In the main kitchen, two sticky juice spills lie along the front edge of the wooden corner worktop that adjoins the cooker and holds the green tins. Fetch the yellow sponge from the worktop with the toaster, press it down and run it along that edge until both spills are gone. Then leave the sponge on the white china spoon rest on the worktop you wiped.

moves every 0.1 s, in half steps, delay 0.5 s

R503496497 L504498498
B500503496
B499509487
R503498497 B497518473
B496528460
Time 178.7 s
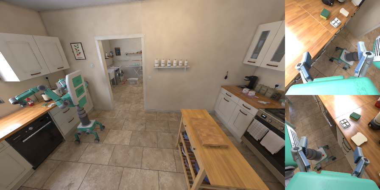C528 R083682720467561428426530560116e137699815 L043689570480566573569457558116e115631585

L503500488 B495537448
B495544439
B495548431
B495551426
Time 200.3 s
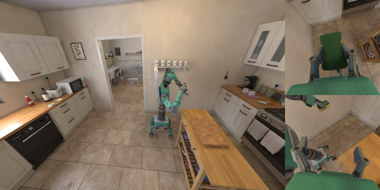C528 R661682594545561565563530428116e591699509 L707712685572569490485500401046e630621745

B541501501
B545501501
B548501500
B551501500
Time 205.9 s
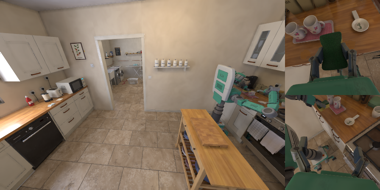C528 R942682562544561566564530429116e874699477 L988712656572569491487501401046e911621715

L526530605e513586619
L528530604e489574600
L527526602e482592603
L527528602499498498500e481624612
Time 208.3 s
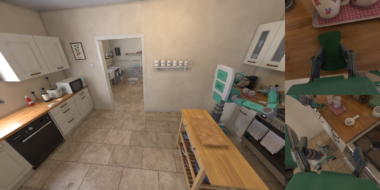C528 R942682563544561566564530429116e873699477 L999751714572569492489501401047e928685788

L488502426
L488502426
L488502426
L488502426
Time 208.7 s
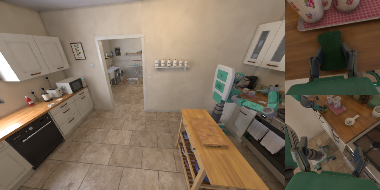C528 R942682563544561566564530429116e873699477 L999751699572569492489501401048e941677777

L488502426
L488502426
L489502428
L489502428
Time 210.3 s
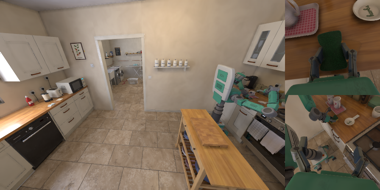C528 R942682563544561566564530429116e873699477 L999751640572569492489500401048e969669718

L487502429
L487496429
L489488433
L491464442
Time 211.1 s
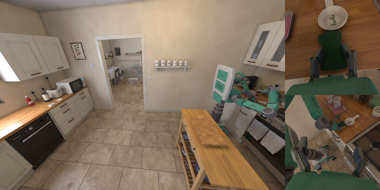C528 R942682563544561566564530429116e873699477 L995750610572569492489500401047e968673690

L496456486
L497476495
hold
hold
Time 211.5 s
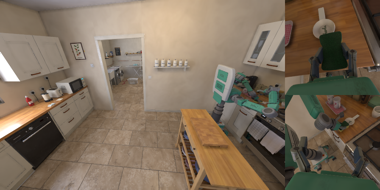C528 R942682562544561566564530429116e874699477 L994738601572569492489500401047e965670684

L499498503
L502498504
L511500506500504500500
L529502511500508500500
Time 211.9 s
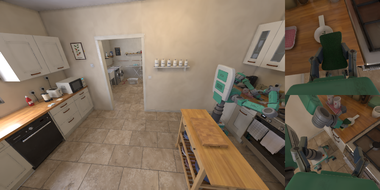C528 R942682563544561566564530429116e874699477 L994730598572569492489500401047e963666683

L552506518500514500500
L570508523500520500500
L582510526500524500500
L585512527499524498500
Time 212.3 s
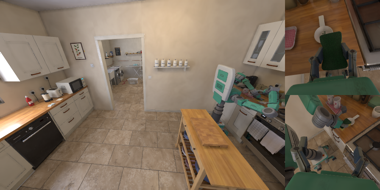C528 R942682563544561566564530429116e874699477 L994730598572569491488500401047e963666683

L570520523499520498500
L552526518498516501500
L532532512498510501500
L519534507499506498500
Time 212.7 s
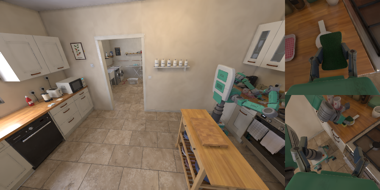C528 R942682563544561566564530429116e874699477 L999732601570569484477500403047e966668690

L505532502
L501526502
L497514503
L497504503
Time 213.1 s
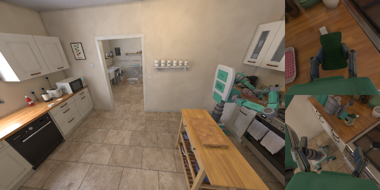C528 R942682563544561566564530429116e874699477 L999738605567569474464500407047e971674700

hold
hold
L499496503500500500540
hold
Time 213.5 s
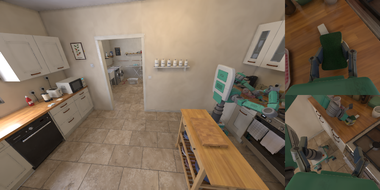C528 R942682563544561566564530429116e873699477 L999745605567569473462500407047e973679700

hold
hold
hold
hold
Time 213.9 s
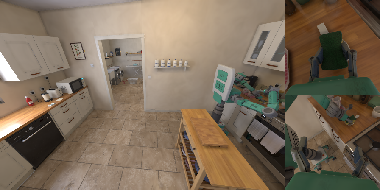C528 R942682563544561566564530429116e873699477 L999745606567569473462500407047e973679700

hold
hold
L495488503
L487472506
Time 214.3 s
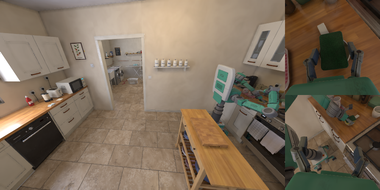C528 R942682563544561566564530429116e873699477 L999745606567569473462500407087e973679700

L476452511500500500507
L460432518
L444422526500500500514
L427426532
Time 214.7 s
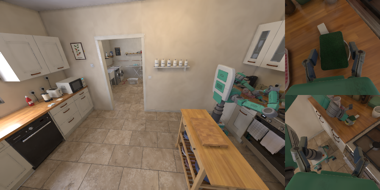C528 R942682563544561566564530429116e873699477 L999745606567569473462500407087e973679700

L416434537501500502509
L410438539
L410442539500500500505
L416448537
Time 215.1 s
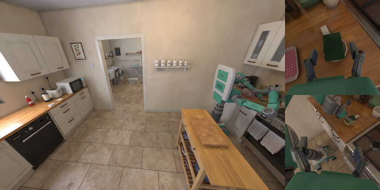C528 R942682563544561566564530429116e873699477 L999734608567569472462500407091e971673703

L430458530
L450470521
L471482513
hold
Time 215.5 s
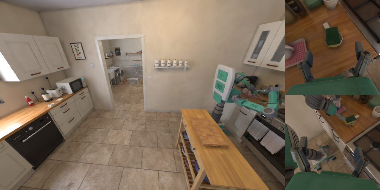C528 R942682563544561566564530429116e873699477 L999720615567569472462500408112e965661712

hold
hold
hold
hold
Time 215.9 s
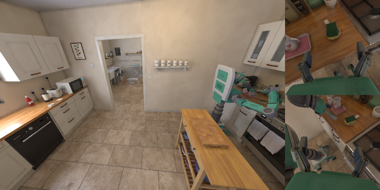C528 R942682563544561566564530429116e873699477 L986713620567569472462500408114e959654717

hold
hold
hold
hold
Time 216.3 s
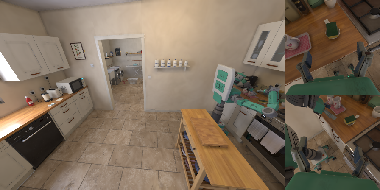C528 R942682563544561566564530429116e873699477 L986712621567569472462500408114e959653718

hold
hold
hold
hold
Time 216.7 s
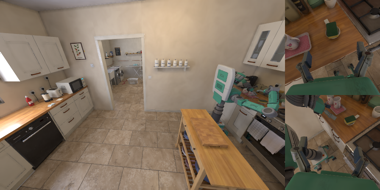C528 R942682563544561566564530429116e873699477 L986712621567569472462500408114e959653718

hold
hold
hold
hold
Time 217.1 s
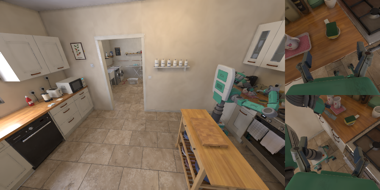C528 R942682563544561566564530429116e873699477 L986712621567569472462500408114e959653718

hold
hold
hold
hold
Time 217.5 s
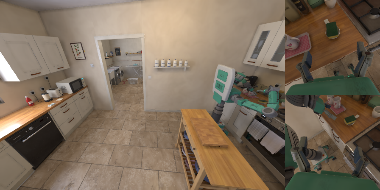C528 R942682563544561566564530429116e873699477 L986712621567569472462500408114e959653718

done
